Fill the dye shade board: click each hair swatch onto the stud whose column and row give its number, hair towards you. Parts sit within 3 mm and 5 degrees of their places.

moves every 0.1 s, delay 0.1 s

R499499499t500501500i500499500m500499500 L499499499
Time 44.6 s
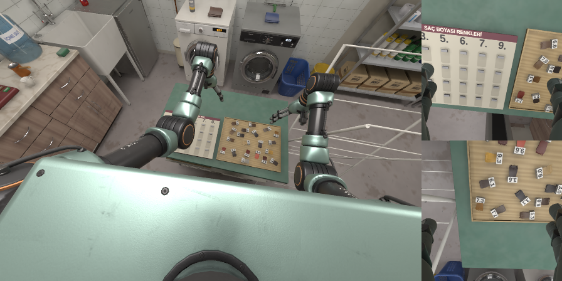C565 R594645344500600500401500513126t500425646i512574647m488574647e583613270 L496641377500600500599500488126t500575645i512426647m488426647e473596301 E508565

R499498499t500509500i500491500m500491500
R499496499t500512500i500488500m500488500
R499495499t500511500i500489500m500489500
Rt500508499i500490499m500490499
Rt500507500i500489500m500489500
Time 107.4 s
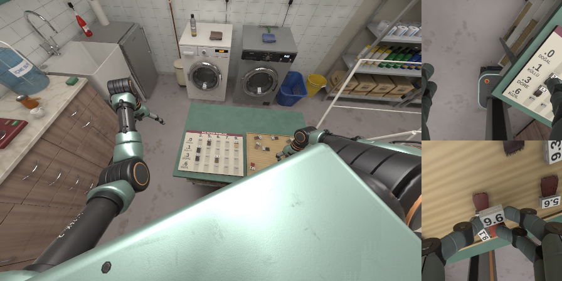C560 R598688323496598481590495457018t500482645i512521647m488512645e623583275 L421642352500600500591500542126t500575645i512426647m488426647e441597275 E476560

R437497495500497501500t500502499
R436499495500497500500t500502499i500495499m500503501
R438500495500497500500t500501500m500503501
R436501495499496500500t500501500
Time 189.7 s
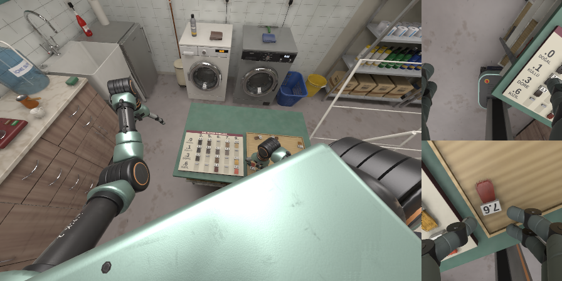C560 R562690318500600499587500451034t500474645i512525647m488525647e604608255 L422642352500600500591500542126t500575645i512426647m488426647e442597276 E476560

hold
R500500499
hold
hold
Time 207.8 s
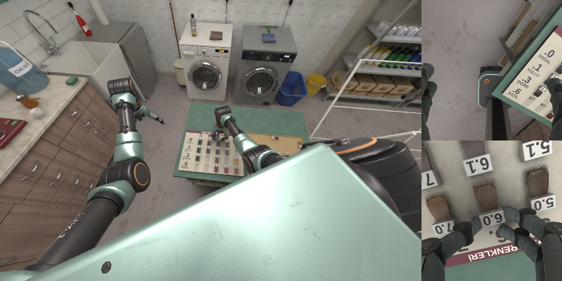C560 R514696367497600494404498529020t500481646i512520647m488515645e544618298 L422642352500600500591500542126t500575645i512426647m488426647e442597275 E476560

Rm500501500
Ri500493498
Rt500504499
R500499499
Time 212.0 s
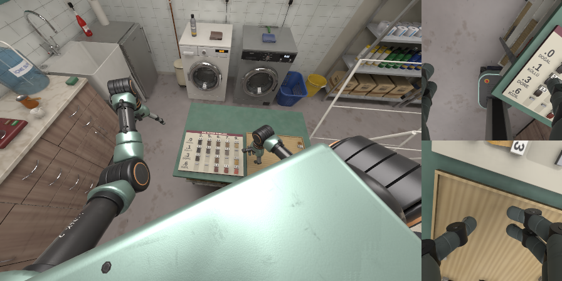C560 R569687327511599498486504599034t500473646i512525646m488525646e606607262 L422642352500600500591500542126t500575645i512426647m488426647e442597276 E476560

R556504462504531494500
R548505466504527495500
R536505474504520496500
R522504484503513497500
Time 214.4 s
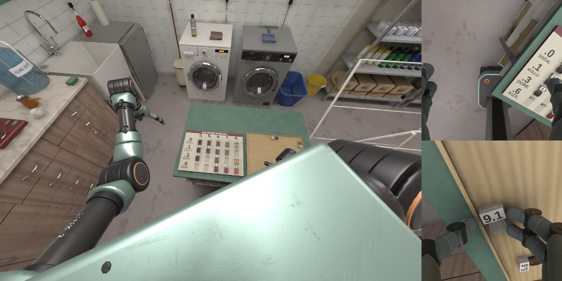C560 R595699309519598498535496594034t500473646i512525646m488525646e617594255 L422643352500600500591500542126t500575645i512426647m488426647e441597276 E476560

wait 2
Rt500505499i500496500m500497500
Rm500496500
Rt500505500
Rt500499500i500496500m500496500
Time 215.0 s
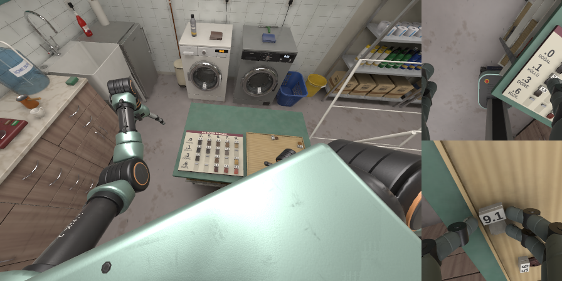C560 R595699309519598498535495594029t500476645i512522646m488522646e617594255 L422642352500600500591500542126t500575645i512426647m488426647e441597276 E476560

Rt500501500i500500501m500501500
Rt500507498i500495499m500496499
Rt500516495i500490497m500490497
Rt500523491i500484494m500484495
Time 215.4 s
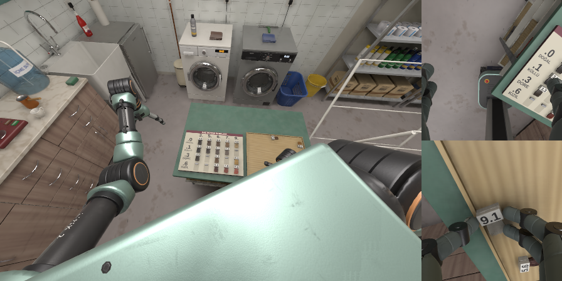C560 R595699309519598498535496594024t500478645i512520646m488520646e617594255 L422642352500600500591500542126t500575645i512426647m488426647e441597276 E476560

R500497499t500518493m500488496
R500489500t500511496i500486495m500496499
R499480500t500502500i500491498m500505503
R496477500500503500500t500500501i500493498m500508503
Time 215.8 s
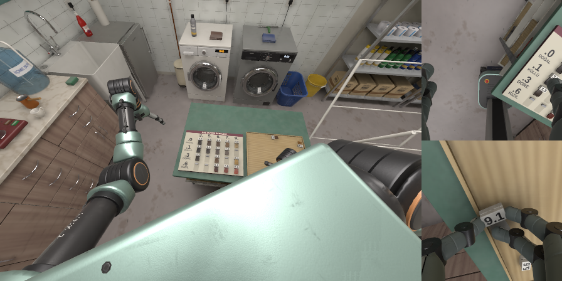C560 R595696309519598498535495594013t500484644i512522647m488507642e620590258 L422642352500600500591500542126t500575645i512426647m488426647e441597276 E476560

R492478503500507500500t500500501i500493499m500507503
R481484512500517500500t500501500i500494499m500505502
R470488521500527500500t500501499
R460492527500535500500i500496499m500502500
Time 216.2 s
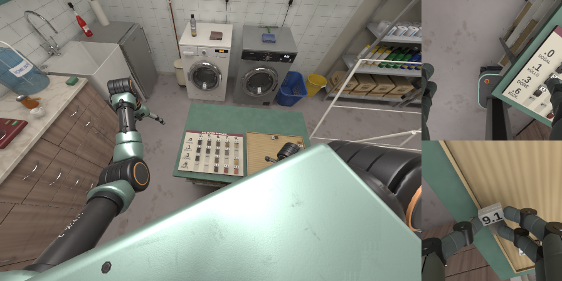C560 R590689313518598495550495586020t500481646i512521647m488515646e619592262 L421642352500600500591500542126t500575645i512426647m488426647e441597276 E476560

R452493532500541499500
R448496535499543499500i500496499m500501500
R448498536500543500500t500504499i500494498m500499500
R447500537500543500500t500505499i500493498m500498500
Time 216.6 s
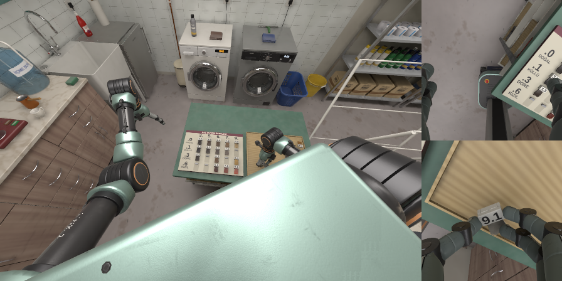C560 R570687326513598484589495545021t500480645i512520647m488516646e598613268 L422642352500600500591500542126t500575645i512426647m488426647e441597276 E476560

R446502537500544499500t500507498i500492497m500497499
R449504536500541499500i500491498m500497499
R454505533500537500500t500507498
R466505525501528500500t500506498i500493498
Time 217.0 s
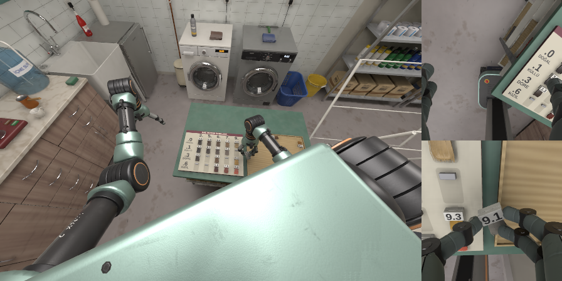C560 R549688341502598479599495486019t500481645i512520647m488514645e575622281 L422642352500600500591500542126t500575645i512426647m488426647e442597275 E476560

R479505514501517500500t500505499m500500501
R490503506501508500500t500502499i500494498m500502500
Rt500501500i500495499m500503501
hold
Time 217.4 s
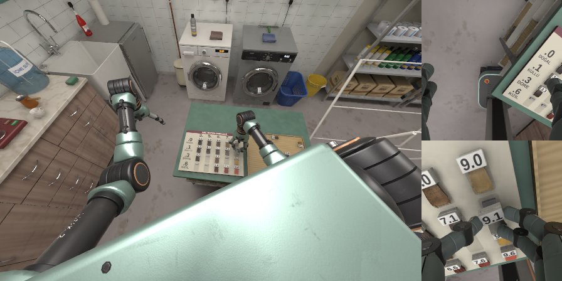C560 R541690347498598479593495465019t500481645i512521647m488514645e570622284 L422642352500600500591500542126t500575645i512426647m488426647e442597275 E476560

Ri500494498
Rt500503499
hold
R500502499498502500500i500496499
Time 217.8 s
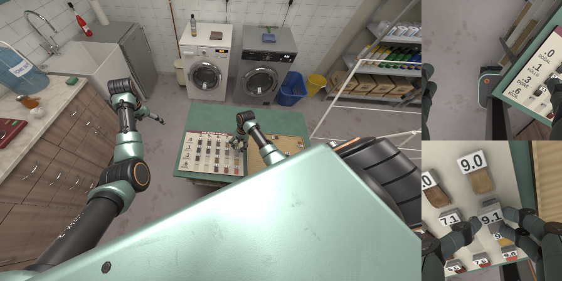C560 R541690347498598480593495465021t500480646i512520647m488516646e570622285 L422642352500600500591500542126t500575645i512426647m488426647e442597275 E476560

R499506500495504499500
R499508500495504499500
R499509499
R500508498
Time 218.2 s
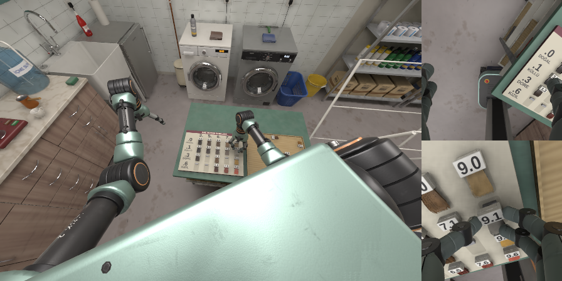C560 R541693347497597474592492461021t500480646i512520647m488516646e567622288 L422642352500600500591500542126t500575645i512426647m488426647e442597275 E476560

R500506498
R500504498
hold
hold
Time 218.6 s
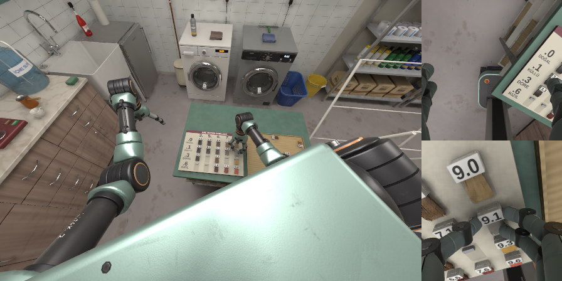C560 R541696347497597474592492461021t500480646i512520647m488516646e567622288 L422642352500600500591500542126t500575645i512426647m488426647e442597275 E476560

Rt500502499i500496499
R500498500t500501500i500499500
R500497499t500499500i500501500m500501500
R500496499t500498500i500502500m500503500
R500494498t500496500i500503500m500504500
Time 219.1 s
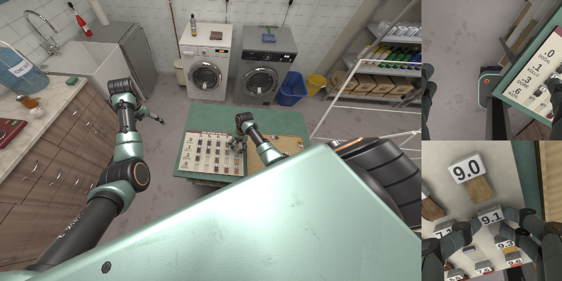C560 R541696347497597474592492461022t500479646i512521647m488516646e567622288 L422642352500600500591500542126t500575645i512426647m488426647e442597275 E476560

R500491499t500495500i500504500m500505500
R502490498500500499500m500506501
R504490498
R510492496499500498500m500504501
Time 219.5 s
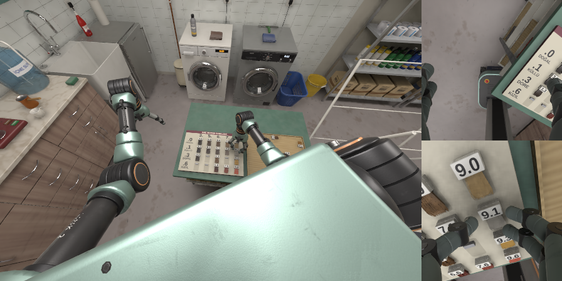C560 R541692347498597475592492461032t500474646i512525647m488522646e568622287 L422642352500600500591500542126t500575645i512426647m488426647e442597275 E476560

R514496495499500498500i500500499m500502500
R513500496500500498500
R510503497m500501500
R503507498500500499500
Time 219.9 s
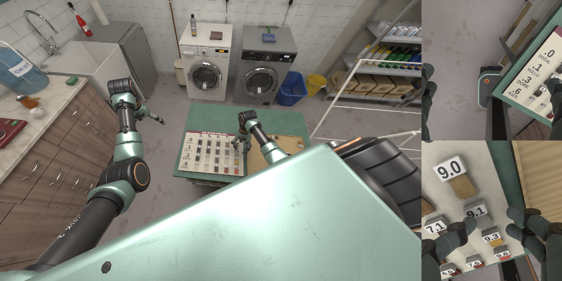C560 R546692346500597474591489461034t500474646i512525646m488524647e571621287 L422642352500600500591500542126t500575645i512426647m488426647e442597275 E476560

R499510498
R498510498
R500512497
R501511497t500495502
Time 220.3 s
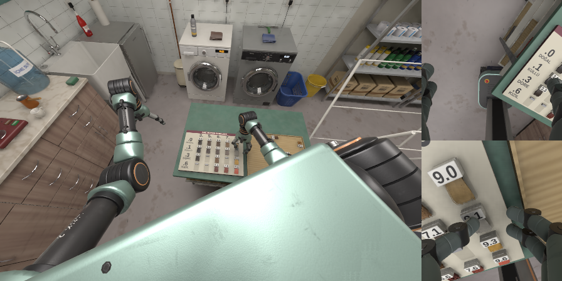C560 R546694347500597475591490461029t500479643i512525646m488525647e571621288 L422643352500600500591500542126t500575645i512426647m488426647e442597276 E476560

Rt500492503
Rt500490504
Rt500489505
R503508497t500487505
R503502497t500486505
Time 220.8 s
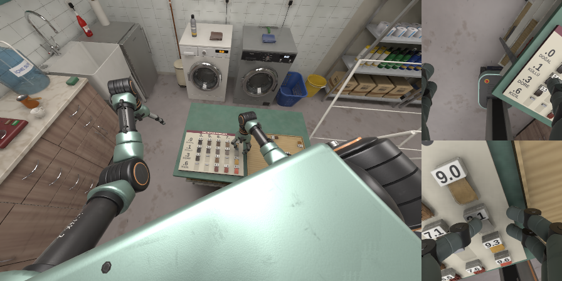C560 R546694348500597475592490461027t500480643i512525646m488525647e571621288 L422643352500600500591500542126t500575645i512426647m488426647e442597277 E476560

R503496497t500485505
R504491499499498499500t500485504
R507487501500494499500t500488503
R517486505501485499500t500500499
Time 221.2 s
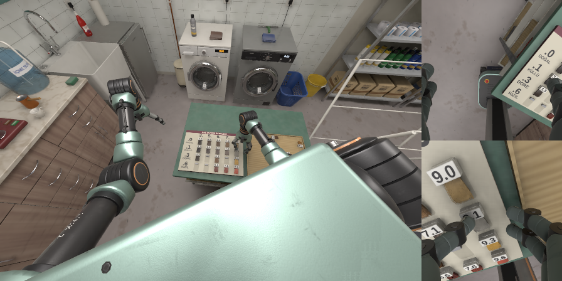C560 R547691346501597474592489463041t500466648i512525646m488525647e572621287 L422642352500600500591500542126t500575645i512426647m488426647e441597275 E476560

R528488510502475500500t500507498
R539492515502467500500t500509498
R546494518502462500500
R549495520501460499500
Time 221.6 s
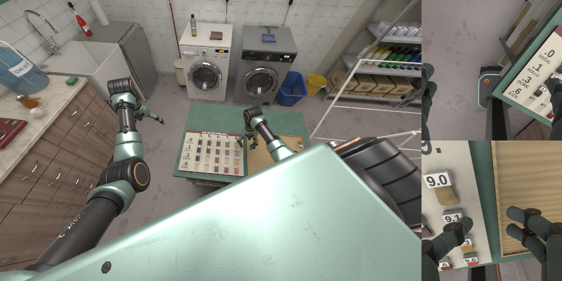C560 R560687352510597479599489499036t500471646i512525646m488525647e579618290 L422642352500600500591500542126t500575645i512426647m488426647e442597276 E476560

R549496520500459498500t500502499
R547498520499459497500
R546499519498460496500
R547501519496459495500
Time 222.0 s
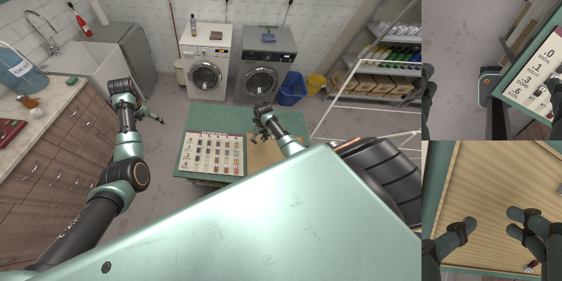C560 R577687360521597486587488547034t500474645i512525646m488525647e585614292 L422642352500600500591500542126t500575645i512426647m488426647e442597275 E476560

R546502519495461494500
R544504518494463494500
R539505517494466494500
R528505511495475495500
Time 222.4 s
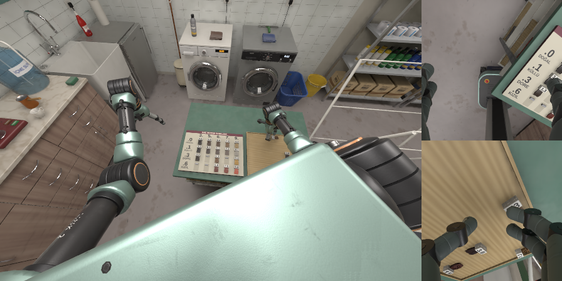C560 R599689370535594495543489590033t500474645i512525646m488525647e588610297 L422642352500600500591500542126t500575645i512426647m488426647e442597275 E476560

R518504507497484496500
R507502502499493498500
R502499499
hold
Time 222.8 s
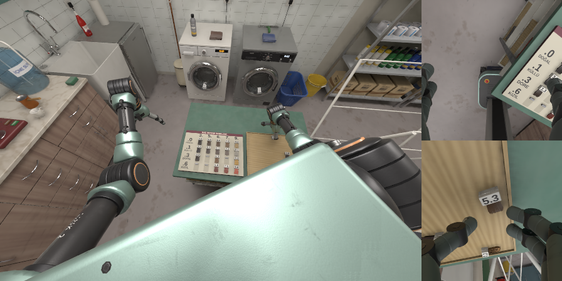C560 R606690373539592499523491597033t500474645i512525646m488525647e588610298 L422642352500600500591500542126t500575645i512426647m488426647e442597275 E476560

hold
R500505500
R500510501500499500500
R499513501
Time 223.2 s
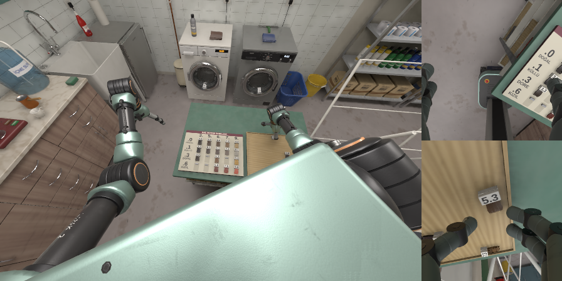C560 R606692373539592499523491597033t500474645i512525646m488525647e586610299 L422642352500600500591500542126t500575645i512426647m488426647e441597275 E476560

R499511500
R499509499501500500500
R500506497
R500502495
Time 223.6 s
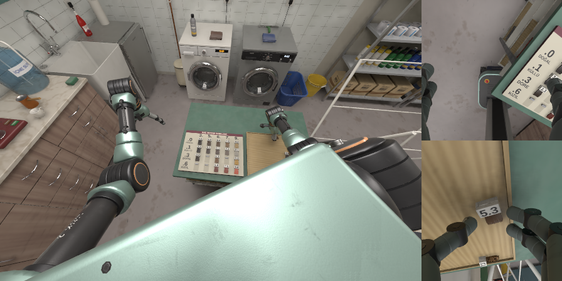C560 R606697374539592500523491597033t500474645i512525646m488525647e583610300 L422642352500600500591500542126t500575645i512426647m488426647e442597275 E476560

R500499492
R500498489
R500499488
hold
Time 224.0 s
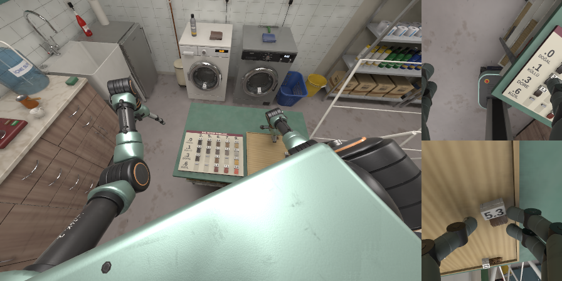C560 R606697371539592500522491597033t500474645i512525646m488525647e586611297 L422642352500600500591500542126t500575645i512426647m488426647e442597275 E476560

R500500499
R499501501
R499503500
R499501499
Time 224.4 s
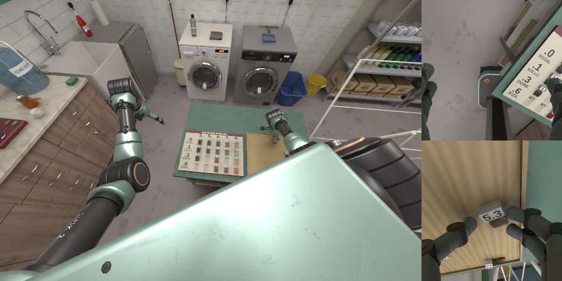C560 R606698370539592500523491597033t500474645i512525646m488525647e585611297 L422642352500600500591500542126t500575645i512426647m488426647e442597275 E476560

hold
hold
hold
hold
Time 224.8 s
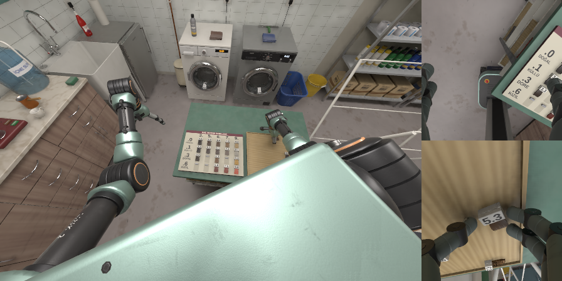C560 R606699370539592500523491597033t500474645i512525646m488525647e585611297 L422642352500600500591500542126t500575645i512426647m488426647e442597275 E476560

hold
Rt500504500i500496500m500495500
hold
Rt500504500i500496500m500494500
Rt500504500i500496500m500496500
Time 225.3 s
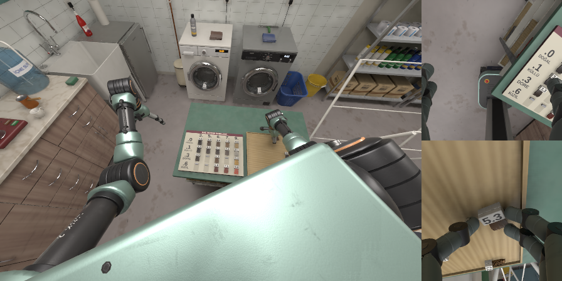C560 R606699370539592500523491597026t500478645i512522646m488520647e585611297 L422642352500600500591500542126t500575645i512426647m488426647e442597275 E476560

Ri500498499m500497499
Rt500509497i500493498m500493497
Rt500515494i500488496m500488496
hold
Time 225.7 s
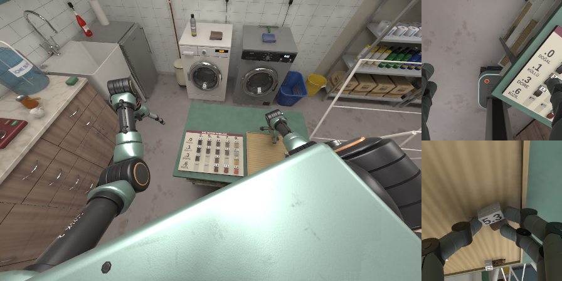C560 R606699370539592500523491597020t500481645i512521646m488515645e585611297 L422642352500600500591500542126t500575645i512426647m488426647e442597275 E476560

R500493499t500511496i500487496
R500483499t500508498i500487497m500498500
R497477498500501500500t500506499i500488497m500501501
R493477495500503500500t500505499i500489497m500503501
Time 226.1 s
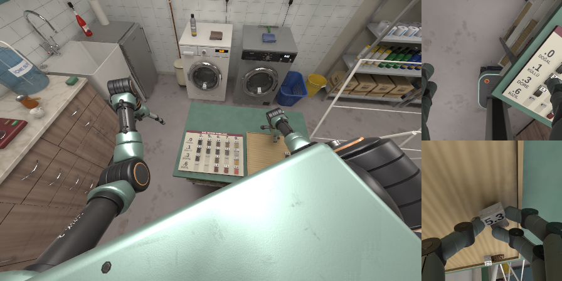C560 R606693370539592500523490597014t500483644i512522647m488508643e588611296 L422642352500600500591500542126t500575645i512426647m488426647e442597275 E476560

R481482491500509500500t500503499i500491497m500504501
R466487486500518500500t500501499i500493498m500505501
R448492480500526500500t500500499i500494499m500505502
R436493476500531499500t500501500i500495499
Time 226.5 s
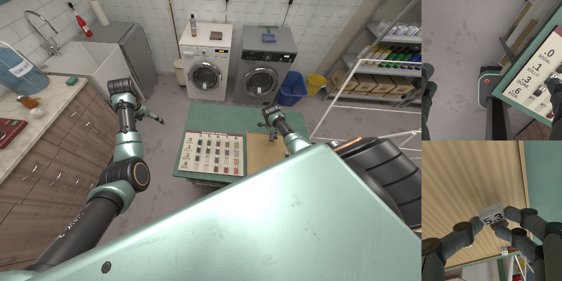C560 R593688365538592491544490589019t500481645i512521647m488512645e585613294 L422642352500600500591500542126t500575645i512426647m488426647e441597275 E476560

R427494473499535499500t500503499i500493498
R426495474499535500500t500505499i500492498m500499500
R424497474499536500500m500499499
R424498475500535500500i500493498
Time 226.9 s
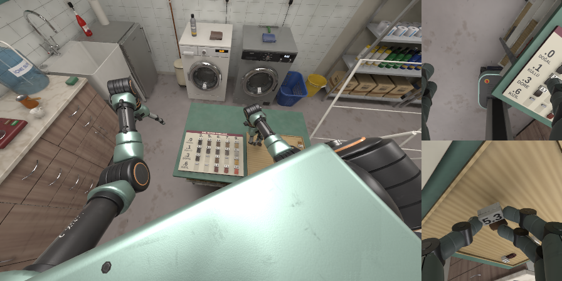C560 R563687354529592473582490557019t500481645i512520647m488513646e569619294 L422642352500600500591500542126t500575645i512426647m488426647e442597275 E476560

R424499476500535500500i500494498
R421500477500536500500t500504499
R420501479499536500500
R420502481499536500500t500503499m500501501
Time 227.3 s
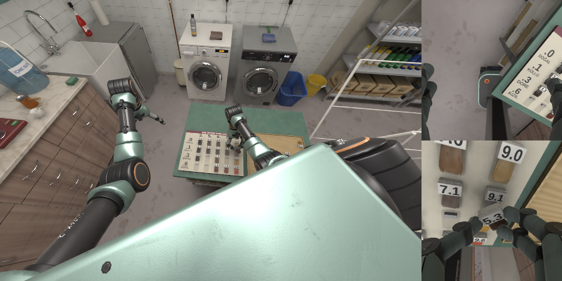C560 R530687345513592462599490510019t500481645i512521647m488513645e551621293 L422642352500600500591500542126t500575645i512426647m488426647e442597275 E476560

R423503483500534500500
R426505484500533500500
R442505488500527500500
R459505492500519500500
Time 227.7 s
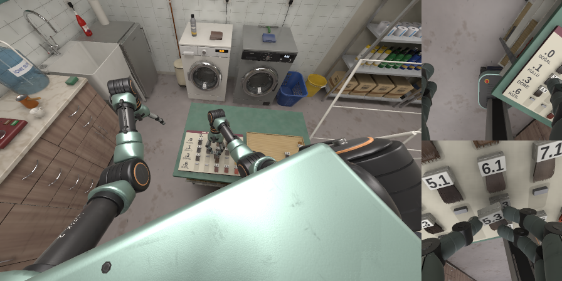C560 R501689338496591460594489467019t500481645i512520647m488514646e537620291 L422642352500600500591500542126t500575645i512426647m488426647e442597275 E476560

R478503496500510501500
R493501498500504501500
hold
R501499499
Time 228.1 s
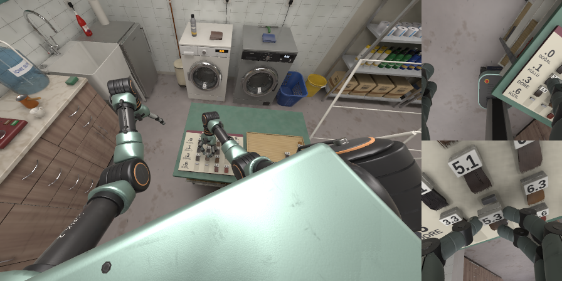C560 R495690337492591460590490458019t500481645i512520647m488514646e535619291 L422642352500600500591500542126t500575645i512426647m488426647e442597275 E476560

hold
hold
hold
R501499499
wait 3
R500504499498500498500
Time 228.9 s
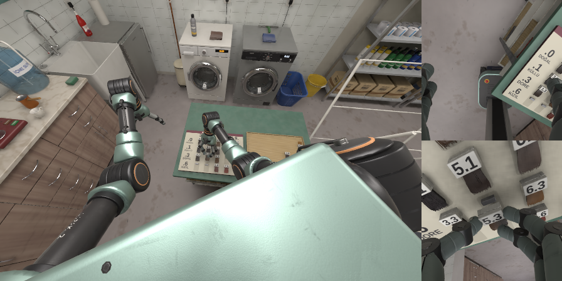C560 R495690338491591460590490458019t500481645i512520647m488514646e535619291 L422642352500600500591500542126t500575645i512426647m488426647e442597275 E476560

R499508499496500497500
R499509499
R499508499
R500507499
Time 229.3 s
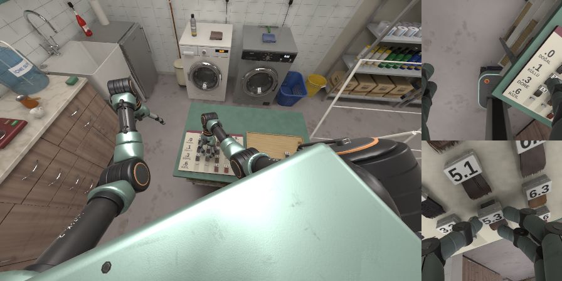C560 R495694337494590457590486458019t500481645i512520647m488514646e533617294 L422643352500600500591500542126t500575645i512426647m488426647e442597275 E476560

R501506499
hold
hold
R500499499
